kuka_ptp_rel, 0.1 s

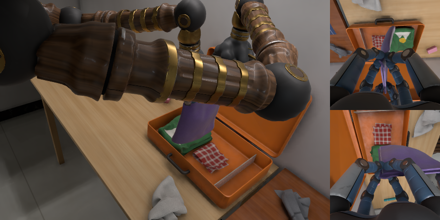R joints 49 75 -80 85 77 -100 -81, 750 -347 368, -6 3 -100, -41 91 5, 8, tips 0 -13 177, 10 -3 173, -4 14 176, -14 -1 176. L joints -11 64 -66 86 51 -105 18, 592 -287 369, 16 -6 -99, -41 91 -12, 3, tips 0 11 175, 15 0 177, 6 -12 175, -12 1 175. Torso joints 501. Base. Camera -56 -575 850, 69 40 -61, 55 -83 8

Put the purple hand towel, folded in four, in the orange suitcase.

R: PTP_REL {A1 -0.02, A2 0.01, A3 0.00, A4 0.05, A5 0.00, A6 -0.02, A7 0.07}
R: GRIP(0.0)
L: PTP_REL {A1 0.07, A2 -0.03, A3 0.00, A4 0.11, A5 0.00, A6 -0.03, A7 0.02}
L: GRIP(0.0)
SET_base({forward 6.1, left -11.5, turn_left 0.56})
